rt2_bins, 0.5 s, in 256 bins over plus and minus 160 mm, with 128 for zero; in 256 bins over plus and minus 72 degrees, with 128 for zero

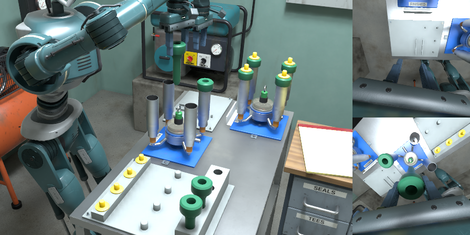R 444 -44 359, 1 0 -100, -56 -83 0, 54. L 479 271 271, 1 -1 -100, -40 -92 0, 42. Base. Camera 650 -1209 783, -15 86 -49, 98 18 2

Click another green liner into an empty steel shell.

0 99 181 116 127 128 132 152 128 128 128 128 128 128 157 128 128 128
